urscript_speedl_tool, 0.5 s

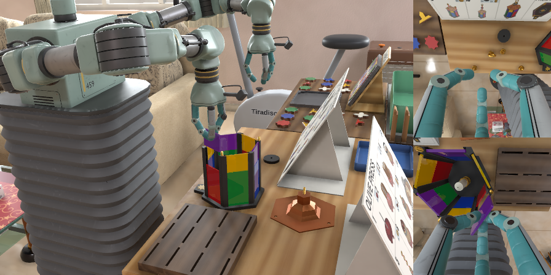R -14 437 1027, 1 100 0, -78 0 -63, 0, tips 0 -10 146, 5 4 146, -5 4 146. L 164 394 1390, 0 100 0, 15 0 -99, 33, tips 0 25 146, 21 -12 147, -21 -12 147. Base. Camera 1412, -2 40 92, 100 6 0

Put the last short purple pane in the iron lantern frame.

speedl(in_tool([0.000, 0.002, 0.080, 0.00, 0.01, 0.00]), a=5) # right
rq_move(209) # right
set_thumb([0.000, 0.000, 0.000]) # right
set_index([0.000, 0.000, 0.000]) # right
set_middle([0.000, 0.000, 0.000]) # right
speedl(in_tool([0.000, 0.000, 0.000, 0.00, 0.00, 0.00]), a=5) # left
rq_move(194) # left
set_thumb([0.000, 0.000, 0.000]) # left
set_index([0.000, 0.000, 0.000]) # left
set_middle([0.000, 0.000, 0.000]) # left
set_base([0.000, 0.000, 0.000])
